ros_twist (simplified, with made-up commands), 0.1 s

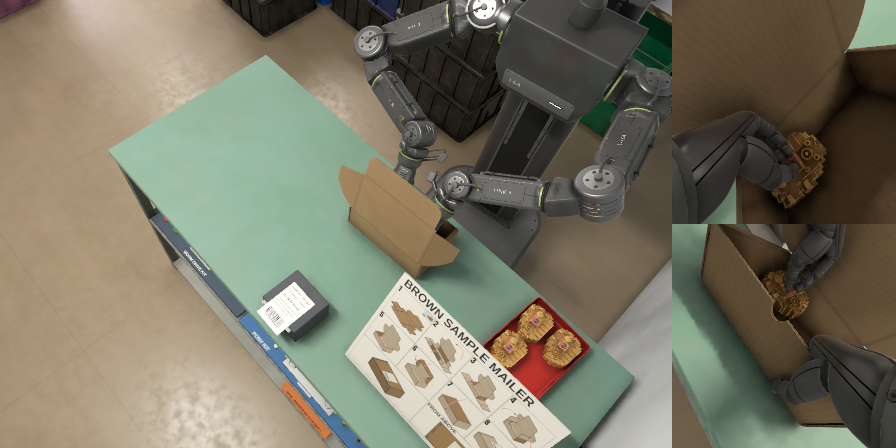R 452 -146 816, -5 -1 -100, 97 22 -5, 0, tips 14 35 103, 18 45 105, 3 41 105, -10 38 101, -23 41 92. L 563 -45 864, 10 -3 -99, -97 23 -10, 11, tips 13 -26 104, 17 -50 105, 3 -50 104, -10 -46 102, -23 -48 91. Base. Camera 1203 162 2084, -40 -27 -88, -63 78 4

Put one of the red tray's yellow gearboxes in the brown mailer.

right_twist: {linear: {x: 0.000, y: 0.000, z: 0.000}, angular: {x: 0.00, y: 0.00, z: 0.00}}
right_gripper: {position: 0.000}
right_thumb: {thumb_x: 0.000, thumb_y: 0.000, thumb_z: 0.000}
right_index: {index_x: 0.000, index_y: 0.000, index_z: 0.000}
right_middle: {middle_x: 0.000, middle_y: 0.000, middle_z: 0.000}
right_ring: {ring_x: 0.000, ring_y: 0.000, ring_z: 0.000}
right_little: {little_x: 0.000, little_y: 0.000, little_z: 0.000}
left_twist: {linear: {x: 0.023, y: -0.003, z: -0.028}, angular: {x: 0.00, y: 0.00, z: 0.00}}
left_gripper: {position: 0.000}
left_thumb: {thumb_x: 0.000, thumb_y: 0.000, thumb_z: 0.000}
left_index: {index_x: 0.000, index_y: 0.000, index_z: 0.000}
left_middle: {middle_x: 0.000, middle_y: 0.000, middle_z: 0.000}
left_ring: {ring_x: 0.000, ring_y: 0.000, ring_z: 0.000}
left_little: {little_x: 0.000, little_y: 0.000, little_z: 0.000}
cmd_vel: {linear: {x: 0.000, y: 0.000}, angular: {z: 0.00}}
